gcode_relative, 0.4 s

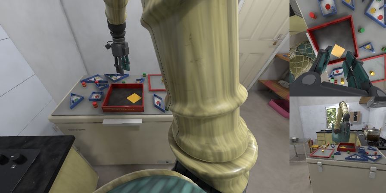R 656 -379 1088, -1 0 -100, 27 -96 0, 43. Base. Head -43 40. Camera 113 -58 1387, 57 -52 -64, -68 -74 0

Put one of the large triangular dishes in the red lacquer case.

G91 G1 X93.0 Y-25.3 Z-37.7 A0.1 B-0.1 C14.9 S27.9
M100 (base) -0.4 0.0 0.0
